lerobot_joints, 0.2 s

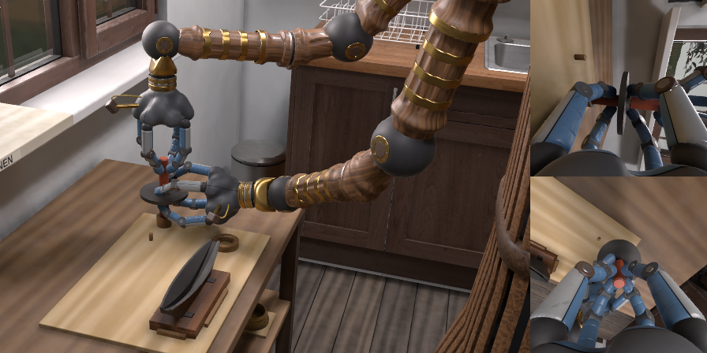R joints 8 33 -43 71 22 -96 135, 709 -39 166, -1 0 -100, -22 -98 0, 16, tips 0 -18 179, 19 0 179, 0 17 179, -16 0 178. L joints -35 11 -9 49 -104 -49 -12, 707 -40 85, 98 8 -16, 6 72 69, 34, tips 0 32 175, 22 3 177, -3 -21 176, -31 1 176. Torso joints 571. Base. Camera 132 1279 821, 23 -88 -43, -96 -27 5
{"right_j1.pos": 7.9, "right_j2.pos": 32.9, "right_j3.pos": -43.2, "right_j4.pos": 70.7, "right_j5.pos": 22.1, "right_j6.pos": -95.5, "right_j7.pos": 135.0, "right_grip.pos": 8, "right_thumb_x.pos": 0.0, "right_thumb_y.pos": -18.1, "right_thumb_z.pos": 178.5, "right_index_x.pos": 19.2, "right_index_y.pos": 0.4, "right_index_z.pos": 179.2, "right_middle_x.pos": 0.3, "right_middle_y.pos": 17.4, "right_middle_z.pos": 178.7, "right_ring_x.pos": -16.3, "right_ring_y.pos": 0.0, "right_ring_z.pos": 178.0, "left_j1.pos": -34.8, "left_j2.pos": 11.0, "left_j3.pos": -9.0, "left_j4.pos": 48.8, "left_j5.pos": -103.5, "left_j6.pos": -48.6, "left_j7.pos": -11.9, "left_grip.pos": 17, "left_thumb_x.pos": 0.0, "left_thumb_y.pos": 32.1, "left_thumb_z.pos": 175.4, "left_index_x.pos": 22.0, "left_index_y.pos": 3.3, "left_index_z.pos": 176.7, "left_middle_x.pos": -2.6, "left_middle_y.pos": -21.1, "left_middle_z.pos": 176.1, "left_ring_x.pos": -31.3, "left_ring_y.pos": 0.7, "left_ring_z.pos": 175.8, "t1.pos": 571.4, "forward.pos": 0.0, "left.pos": 0.0, "turn_left.pos": 0.0}

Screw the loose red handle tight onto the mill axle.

{"right_j1.pos": 7.1, "right_j2.pos": 32.2, "right_j3.pos": -41.6, "right_j4.pos": 71.3, "right_j5.pos": 20.8, "right_j6.pos": -95.7, "right_j7.pos": 146.8, "right_grip.pos": 1, "right_thumb_x.pos": 0.0, "right_thumb_y.pos": -16.1, "right_thumb_z.pos": 177.0, "right_index_x.pos": 15.2, "right_index_y.pos": 0.9, "right_index_z.pos": 177.2, "right_middle_x.pos": 0.8, "right_middle_y.pos": 13.9, "right_middle_z.pos": 176.7, "right_ring_x.pos": -13.3, "right_ring_y.pos": 0.0, "right_ring_z.pos": 176.0, "left_j1.pos": -34.8, "left_j2.pos": 11.0, "left_j3.pos": -9.0, "left_j4.pos": 48.4, "left_j5.pos": -103.4, "left_j6.pos": -48.5, "left_j7.pos": -12.0, "left_grip.pos": 10, "left_thumb_x.pos": 1.0, "left_thumb_y.pos": 27.9, "left_thumb_z.pos": 173.8, "left_index_x.pos": 1.3, "left_index_y.pos": -8.8, "left_index_z.pos": 164.0, "left_middle_x.pos": 8.6, "left_middle_y.pos": -2.3, "left_middle_z.pos": 165.2, "left_ring_x.pos": -22.7, "left_ring_y.pos": -7.3, "left_ring_z.pos": 172.2, "t1.pos": 570.5, "forward.pos": 0.0, "left.pos": 0.0, "turn_left.pos": 0.0}
